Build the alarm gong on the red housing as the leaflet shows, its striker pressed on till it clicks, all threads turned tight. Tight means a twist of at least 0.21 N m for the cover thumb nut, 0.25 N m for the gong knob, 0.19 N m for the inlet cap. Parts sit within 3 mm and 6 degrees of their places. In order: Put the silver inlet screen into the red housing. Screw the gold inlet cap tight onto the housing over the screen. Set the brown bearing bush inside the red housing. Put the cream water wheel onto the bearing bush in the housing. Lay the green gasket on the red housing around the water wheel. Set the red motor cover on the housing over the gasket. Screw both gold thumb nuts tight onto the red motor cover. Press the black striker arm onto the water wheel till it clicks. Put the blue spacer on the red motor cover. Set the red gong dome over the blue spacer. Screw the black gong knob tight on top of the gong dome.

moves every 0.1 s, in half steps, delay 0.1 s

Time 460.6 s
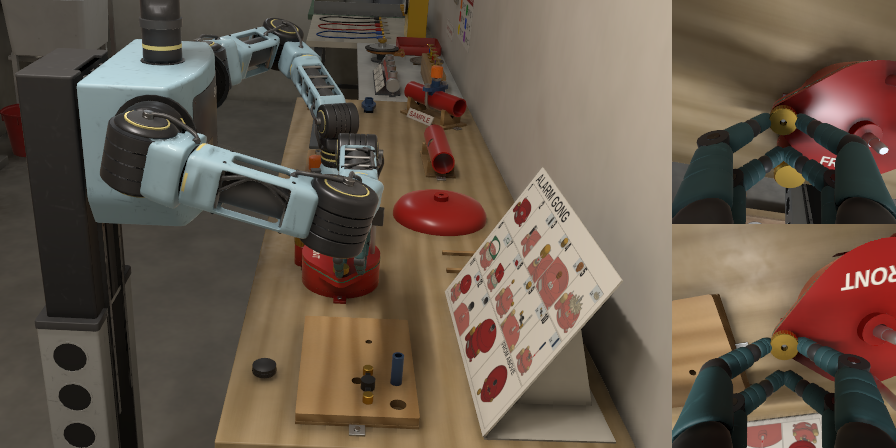C524 R511664564500600500527500596019t519483630i519518631m481505626r481495626e502605488 L502664610500600500509500400019t518517630i519482631m481495626r481505626e468587675

R480498483500662500500e491522484 L513498521500662500500e491492505
R477498486500660500500e490524488 L518498518500662500500
R474498491500660500500e489528493 L522498512499662498500
R474500497501660502500e489532499 L525498507499662498500
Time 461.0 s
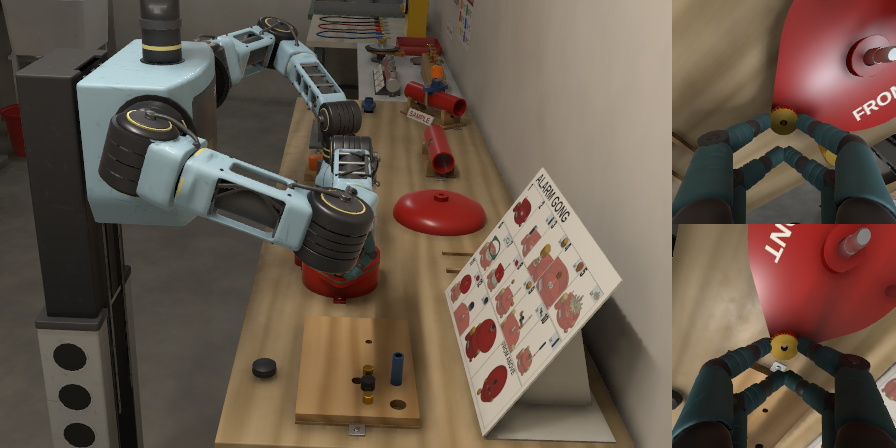C524 R508664561500600500592500540019t518483630i519518631m481505626r481495626e500609485 L503664614499600500428500431019t518517630i519482631m481495626r481505626e466586677

R475498501500662500500 L526496503499662498500
R475498508500662500500 L526496496500662500500
R478498511500662500500 L526496490500662500500e524488489
R482500516502660499500 L523498485500660500500
